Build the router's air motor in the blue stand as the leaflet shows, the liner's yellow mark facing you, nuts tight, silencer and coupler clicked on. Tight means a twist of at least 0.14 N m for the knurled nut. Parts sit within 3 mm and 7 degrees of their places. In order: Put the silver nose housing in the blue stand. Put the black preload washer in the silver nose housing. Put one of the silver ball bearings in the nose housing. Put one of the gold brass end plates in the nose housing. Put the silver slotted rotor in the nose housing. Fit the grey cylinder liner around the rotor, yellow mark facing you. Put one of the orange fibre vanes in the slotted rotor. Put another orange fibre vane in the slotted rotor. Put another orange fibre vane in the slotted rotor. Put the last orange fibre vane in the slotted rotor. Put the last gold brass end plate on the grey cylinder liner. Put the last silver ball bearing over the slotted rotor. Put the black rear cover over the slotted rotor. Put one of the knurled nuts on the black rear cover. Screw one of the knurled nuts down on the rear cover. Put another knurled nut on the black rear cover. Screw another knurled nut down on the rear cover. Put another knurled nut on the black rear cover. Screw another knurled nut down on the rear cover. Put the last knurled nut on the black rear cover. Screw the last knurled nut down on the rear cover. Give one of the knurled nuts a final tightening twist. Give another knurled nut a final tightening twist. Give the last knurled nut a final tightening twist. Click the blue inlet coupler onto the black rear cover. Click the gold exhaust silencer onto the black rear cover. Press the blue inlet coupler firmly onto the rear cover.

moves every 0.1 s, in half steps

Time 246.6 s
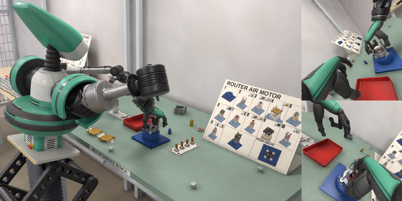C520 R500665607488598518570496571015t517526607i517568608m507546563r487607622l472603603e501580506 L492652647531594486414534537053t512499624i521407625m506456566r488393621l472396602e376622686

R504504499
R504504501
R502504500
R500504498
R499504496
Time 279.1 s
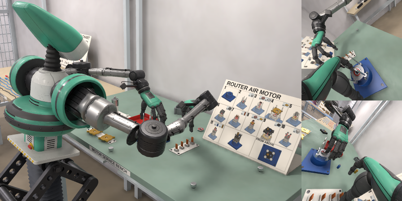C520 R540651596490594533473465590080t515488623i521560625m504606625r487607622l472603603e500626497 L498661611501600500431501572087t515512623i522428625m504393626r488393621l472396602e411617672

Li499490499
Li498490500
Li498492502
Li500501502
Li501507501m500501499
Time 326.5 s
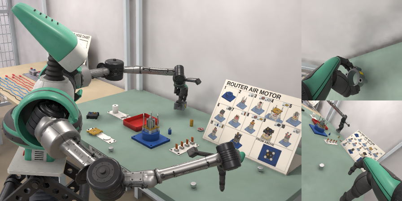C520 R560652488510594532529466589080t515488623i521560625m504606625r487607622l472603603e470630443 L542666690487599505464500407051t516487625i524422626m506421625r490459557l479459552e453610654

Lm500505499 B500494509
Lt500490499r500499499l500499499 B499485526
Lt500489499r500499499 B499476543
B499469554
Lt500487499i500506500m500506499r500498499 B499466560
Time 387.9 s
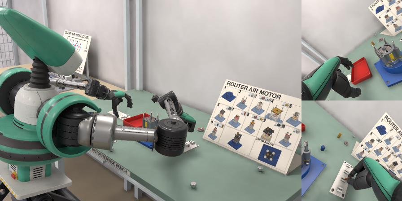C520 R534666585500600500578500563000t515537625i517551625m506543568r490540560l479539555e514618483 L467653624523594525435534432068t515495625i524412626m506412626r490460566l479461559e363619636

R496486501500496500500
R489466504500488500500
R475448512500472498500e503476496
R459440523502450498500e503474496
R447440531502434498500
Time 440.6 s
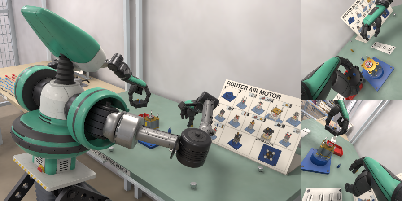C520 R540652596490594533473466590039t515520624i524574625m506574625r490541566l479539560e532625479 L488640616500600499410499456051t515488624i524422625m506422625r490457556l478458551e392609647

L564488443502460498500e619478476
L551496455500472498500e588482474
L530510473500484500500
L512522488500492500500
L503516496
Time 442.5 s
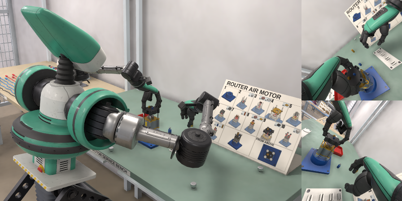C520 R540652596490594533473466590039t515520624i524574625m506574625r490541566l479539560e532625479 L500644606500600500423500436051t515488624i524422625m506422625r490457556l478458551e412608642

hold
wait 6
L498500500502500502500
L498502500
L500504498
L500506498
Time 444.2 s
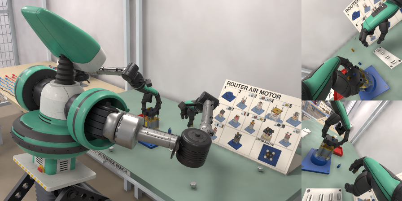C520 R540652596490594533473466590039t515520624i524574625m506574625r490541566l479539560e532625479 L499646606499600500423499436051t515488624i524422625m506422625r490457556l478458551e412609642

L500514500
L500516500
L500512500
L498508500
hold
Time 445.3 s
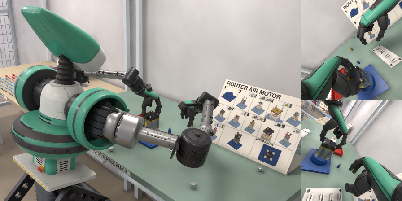C520 R540652596490594533473466590039t515520624i524574625m506574625r490541566l479539560e532625479 L499651606499600500423500436051t515488624i524422625m506422625r490457556l478458551e412612642

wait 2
Lt501489499i500506499m500504499
L500498500t500496500i500502500m500502500
Lt500501500i500499500m500499500
Lt500501500i500499500m500499500
Lt500502500i500498500m500498500
Lt500502500i500498500m500497500
Lt500505500i500494500m500493500r500501501l500501501
L500496500t500506500i500492500m500492500r500503503l500500503
L498486500t500504500r500502506l500501504
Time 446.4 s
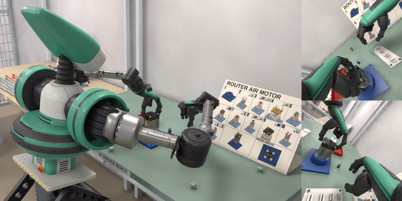C520 R540652596490594533473466590039t515520624i524574625m506574625r490541566l479539560e532625479 L499651606499600500423499436064t515494625i524415625m506415626r490459557l478459552e412611642

L498476500t500501500r500501504l501503504
L500466498r500500503l501502505e502480500
L500460498r500500502e504476499
L500460500r500500502
L500466500r500500502l500500502
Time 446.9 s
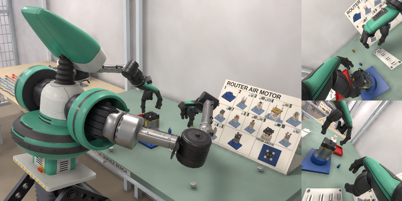C520 R540652596490594533473466590039t515520624i524574625m506574625r490541566l479539560e532625479 L499642606499600500423500436068t515495625i524412625m506412625r490460563l479461558e413607642

L498482500r500500502
L498494500r500500502
Lr500500502
hold
hold
R515492487498504500500t500501500 L497492518503512496500
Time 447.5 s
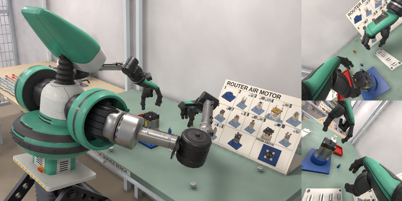C520 R540652596490594533473466590039t515520624i524574625m506574625r490541566l479539560e532625479 L499639606499600500423500436068t515495625i524412625m506412625r490460566l478461560e413606642

R534484472496508499500t500507499i500497500m500497499r500500499l500500499 L492484541503526493500
R553486455494514499500t500502500i500498500m500498500r500499500l501500500e496478469 L486494564506542489500
R568496444492520498500t500504500i500498500m500498500 L482510580507556485500
R582504432488526498500t500510498i500495499m500495499r500500498l500500498 L482518584506566481500
R587508427486530497500t500498500i500499500m501500500r500501500l499500500 L482524582504568478500
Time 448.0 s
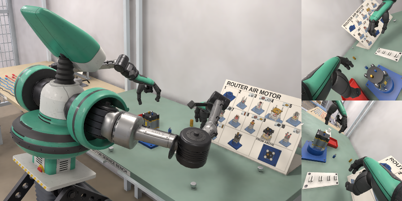C520 R556650583496596528487472595030t515526624i524571625m506571625r490540566l479539559e530620471 L497640623511599503404512475068t515495625i524412625m506412625r490460566l478461560e389611647

R585510431486530499500i500501500r500500501 L485526577502564478500
R578512436486530499500m500502501l500500501 L486528571500558480500
R580514436484532499500 L489530567498552481500
R587516431484536501500 L489534565495548483500
R591520428483536503500e499486494 L490536553497540485500
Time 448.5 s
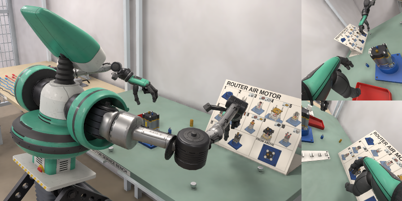C520 R579654564502599514517485597035t515522624i524572625m506572625r490540566l478539559e528618465 L494647642528596492408529526068t515495625i524412625m506412625r490460566l478461560e376619646

R592522426483534503500 L493534535498528489500e509520498
R589522428485532501500 L499524518499514494500
R582524434489528502500
R570528442491520502500 L498502500500502500500
R556528454494514501500
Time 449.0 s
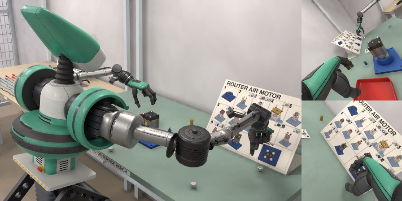C520 R602661545500600502543498590035t515522624i524572625m506572625r490540566l478539559e529617467 L493653647532594487414535537068t515495625i524412625m506412625r490460566l478461560e377623645

R538532471496510501500 L500500500
R517532487
R505526497
R500512500498500498500
hold
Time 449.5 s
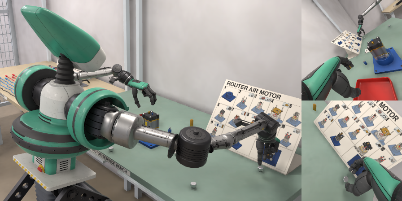C520 R607668541500600500547500588035t515522624i524572625m506572625r490540566l478539559e530619470 L493653647532594486414535538068t515495625i524412625m506412625r490460566l478461560e377623645

hold
hold
hold
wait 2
R502512500
R504528501
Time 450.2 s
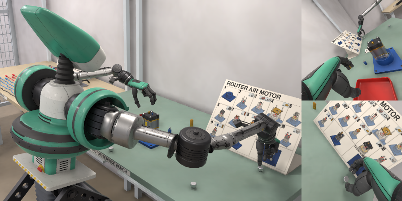C520 R608670541500600500547500588035t515522624i524572625m506572625r490540566l478539559e530619470 L493653647532594486414535538068t515495625i524412625m506412625r490460566l478461560e377623645

R502534500
R500530498
R500524498
R500518500
R500510500
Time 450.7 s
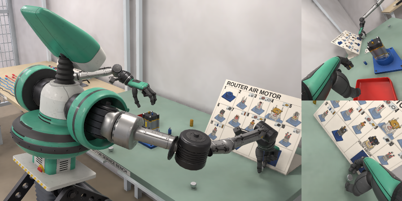C520 R608677541500600500547500588035t515522624i524572625m506572625r490540566l478539559e530622471 L493653647532594486414535538068t515495625i524412625m506412625r490460566l478461560e377623645

hold
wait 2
Rt500505500i500496500m500495500
Rt500511500i500490500m500489500
Rt500511500i500489500m500489500
Rt500503500i500496500m500495500
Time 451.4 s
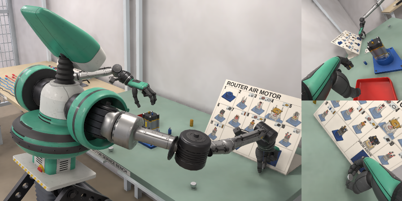C520 R608677541500600500547500588018t515530624i524564625m506563625r490540566l478539559e530622471 L493653647532594486414535538068t515495625i524412625m506412625r490460566l478461560e377623645

Rt500503500i500496500m500497500
Rt500504499i500499500m500497499r500500499
Rt501511497i499495499m500495498r500500497l501500498
Rm500495497
R500492500t501512496i499494498m500493497r500500497l501501497
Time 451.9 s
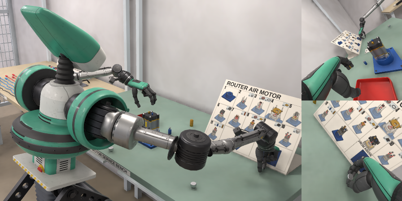C520 R608677541500600500547500588014t516532624i523562625m506561625r490540564l479539558e530622471 L493653647532594486414535538068t515495625i524412625m506412625r490460566l478461560e377623645

R500480500i499493498r500500497
R500468500r500500497l501500498
R500464500r500500497l500500498
R498472500t500512497r500500497l500500498
R500486500l500500498
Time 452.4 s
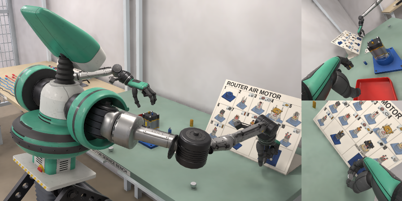C520 R608670541500600500547500588014t515532624i524561625m506560625r491540560l479540554e530620470 L493653647532594486414535538068t515495625i524412625m506412625r490460566l478461560e377623645

Rt501513496m499493497r500501497l500501498
R500498500l500501498
Rt501514496
R493490503i499493498m500492497r499501499l500501499
R484474509l500501499
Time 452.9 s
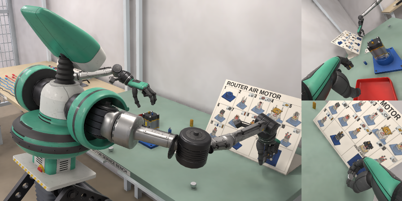C520 R608669541500600500547500588013t515532624i524561625m506560625r490541557l479541552e530619470 L493653647532594486414535538068t515495625i524412625m506412625r490460566l478461560e377623645

R463460523t501514495r499501499
R437458543t501515495r500502499
R418460557e494482478
R406462567e497480485
R401464570
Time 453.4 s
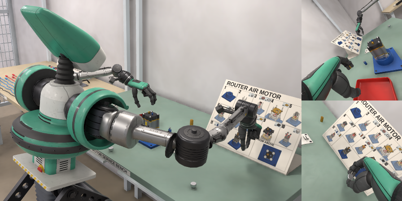C520 R590658553501600500547500588013t515532624i524561625m506560625r490543556l478542551e529615465 L493653647532594486414535538068t515495625i524412625m506412625r490460566l478461560e377623645

R399466570
R399466570
R399468570
R399468570
R398468572
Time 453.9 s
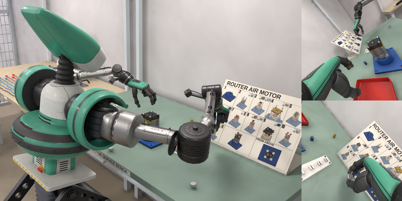C520 R562649573500600500547500588013t515532624i524561625m506560625r490543556l478542551e531615470 L493653647532594486414535538068t515495625i524412625m506412625r490460566l478461560e377623645

R397470572500502500500t501514496e516494554
R397472572e515492560
R398472572e514494576
R398474572e511494582
R397476572e505492589
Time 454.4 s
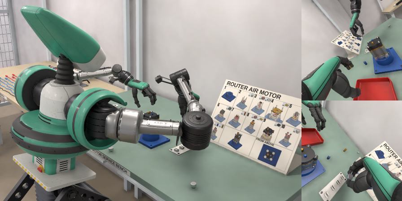C520 R534642593500600500548500588013t515532624i524561625m506560625r490543556l478542551e534613489 L493653647532594486414534538068t515495625i524412625m506412625r490460566l478461560e377623645

R397476572502498500500e498490593
R401478568e492488596
R406484565t501513496m500493497e486488595
R415488559e482488584
R429494549
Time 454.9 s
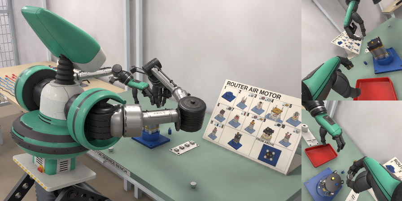C520 R507637611500600500547500588013t515532624i524561625m506560625r490543556l478542551e532610514 L493653647532594486414534538068t515495625i524412625m506412625r490460566l478461560e377623645

R448504535
R472520517
R491522504
hold
R500502500
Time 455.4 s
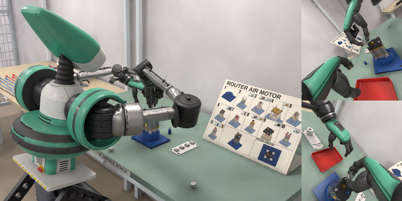C520 R500640616500600500547500588013t515532624i524561625m506560625r490543556l478542551e529611521 L493653647532594486414535538068t515495625i524412625m506412625r490460566l478461560e377623645

hold
hold
hold
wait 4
R498502498
R498506498
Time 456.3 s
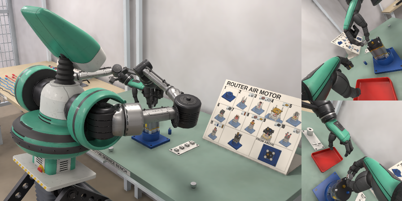C520 R500640616500600500547500588013t515532624i524561625m506560625r490543556l478542551e529611521 L493653647532594486414535538068t515495625i524412625m506412625r490460566l478461560e377623645

R500510498
R500510498
R498508498
R498506498
R500506500
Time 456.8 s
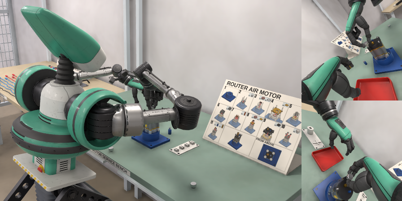C520 R500643616500600500547500588013t515532624i524561625m506560625r490543556l478542551e530612520 L493653647532594486414535538068t515495625i524412625m506412625r490460566l478461560e377623645

R500506500
R500504500
Rt502513496
hold
hold
R500500500500540500500
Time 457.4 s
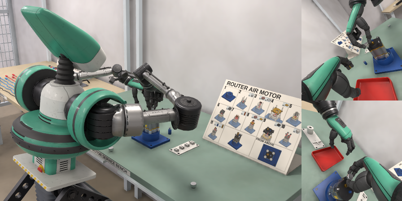C520 R500644616500600500547500588013t515532624i524561625m506560625r490543556l478542551e530613520 L493653647532594486414535538068t515495625i524412625m506412625r490460566l478461560e377623645

R500500500500578500500e475484556
R498500500500592498500
R498500500500592498500e460464570
R500500502498592498500e455438565
R500500500498592498500e447428563
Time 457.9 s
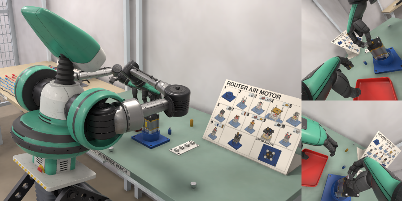C520 R499644616499600500596501527013t515532624i524561625m506560625r490543556l478542551e521605536 L493653647532594486414534538068t515495625i524412625m506412625r490460566l478461560e377623645

R502500500500594498500e442434558
R504500501500594500500e439446553
R504500501498592500500e434450546
R504500501498586498500e431452542
R502498500500554498500
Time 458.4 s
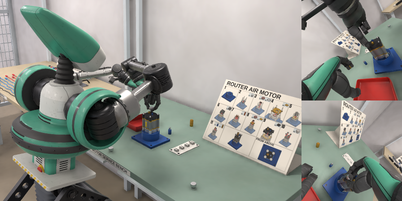C520 R499644616500600500583500444013t515531624i524560625m506560625r490543556l478542551e504589550 L493652647532594487414535538068t515495625i524412625m506412625r490460566l478461560e377623645

hold
hold
Rt503511497i499496498m500495498
Rt501504499i500499499m500498499
R504496501t500499500i500501500m500501500
R502494500500492500500t500499500i500501500m500501500
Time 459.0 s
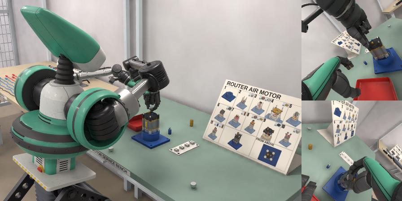C520 R499644616500600500578500438015t514530624i524561625m506560625r490543556l478542551e502589551 L493653647532594486414535538068t515495625i524412625m506412625r490460566l478461560e377623645

R498490500500456502500t500499500i500502501m500502500
R494486501500416502500t500499500i500503501m500503500e533458457
R496488499500398500500t500495500i500506500m500507500r500499501l500499501e544454439
R499494496500396502500i500506500m500507499r500499502l500500503e554470431
R501498496500396502500t501497500m500505500r500498506l500499504
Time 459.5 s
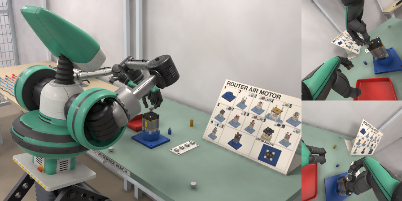C520 R499642616500600500600500505026t514526624i524567625m506568625r490542557l478541552e512581539 L493652647532594486414535538068t515495625i524412625m506412625r490460566l478461560e377623645

R502498498500396502500m500501500r500499504l501497504
R502500498500394502500r500497504l501498505e557510417
R502500498500394502500r500498503
R500500498500396502500r500499503e545528425
R502498500501398504500l500500502
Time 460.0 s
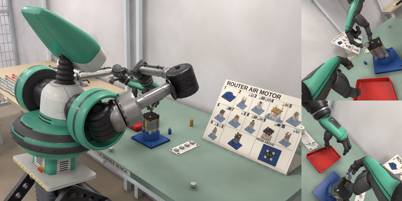C520 R500641616501600499549501587029t515525624i524569626m506569625r490539564l479539558e526584518 L493653647532594486414535538068t515495625i524412625m506412625r490460566l478461560e377623645

R502498500501402504500
R502500500500406502500r500501501
R502500500500408502500r500501501
R502500502499408504500r500501501
R502500502499406504500e500566533
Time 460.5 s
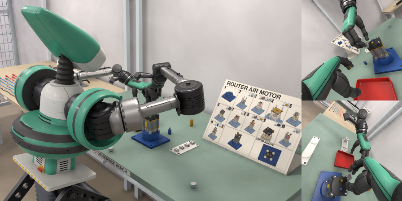C520 R500641616501600500463501593029t515525624i524569626m506569625r490540565l479539560e531597513 L493653647532594487414535538068t515495625i524412625m506412625r490460566l478461560e377623645

R500502500499400504500r500500501
R500504500499396504500
R500504502498394502500
R498504502498394502500e448500598
R498506502498394502500
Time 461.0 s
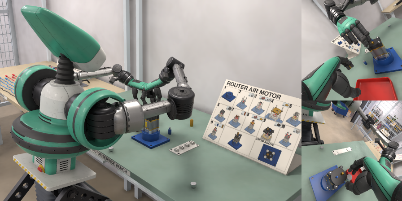C520 R500642616500600500405500531029t515525624i524569626m506569625r490540566l479539560e523607532 L493653647532594487414534538068t515495625i524412625m506412625r490460566l478461560e377623645

R498504500498414500500
R496500499498456500500e463488542
hold
hold
hold
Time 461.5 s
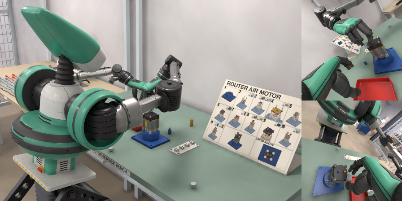C520 R499642616500600500402500482029t515525624i524569626m506569625r490540566l479539560e515605543 L493653647532594487414535538068t515495625i524412625m506412625r490460566l478461560e377623645

hold
R500500500
hold
hold
R502500498
